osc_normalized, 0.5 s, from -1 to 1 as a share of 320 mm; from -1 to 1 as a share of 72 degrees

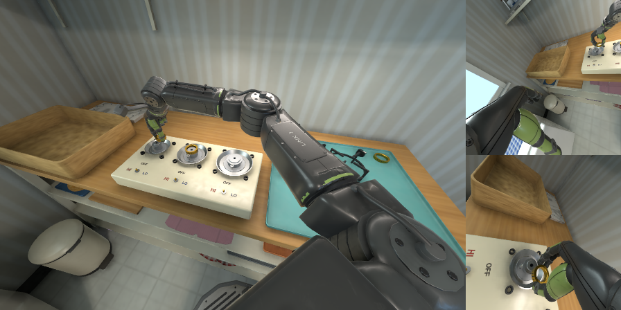R 676 -56 996, -1 -1 -100, 98 19 -1, 32, tips 15 20 125, 24 66 125, 7 69 125, -10 43 56, -22 42 51. L 305 390 1288, 0 0 -100, -100 0 0, 96, tips 15 12 123, 21 -106 124, 4 -106 125, -13 -107 122, -28 -104 102. Base. Head -32 43. Camera 93 -41 1362, 62 -38 -68, -52 -85 0

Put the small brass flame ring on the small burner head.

[0.041, 0.056, -0.038, 0.000, 0.000, 0.015, 0.63, 0.000, 0.000, 0.000, 0.000, 0.000, 0.000, 0.000, 0.000, 0.000, 0.000, 0.000, 0.000, 0.000, 0.000, 0.000, -0.001, -0.002, 0.001, 0.000, 0.000, 0.000, -1.00, 0.000, 0.000, 0.000, 0.000, 0.000, 0.000, 0.000, 0.000, 0.000, 0.000, 0.000, 0.000, 0.000, 0.000, 0.000, 0.000, 0.000, 0.000, 0.000, 0.000]
